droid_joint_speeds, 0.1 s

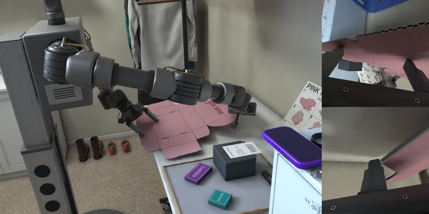R joints 74 15 -102 45 -18 19 75, 768 -77 886, 44 66 -61, -83 56 0, 0. L joints 21 35 -92 129 39 -49 9, 351 37 839, 61 -57 -55, 73 68 10, 110. Torso joints 773. Base. Camera 188 -1186 1491, 17 90 -41, 97 -22 -8

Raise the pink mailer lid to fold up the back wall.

[0.04, 0.02, -0.02, 0.00, 0.01, 0.12, -0.07, 1.00, 0.24, 0.14, -0.08, -0.04, -0.49, 0.13, 0.84, 0.00, 0.000, 0.000, 0.000, 0.00]
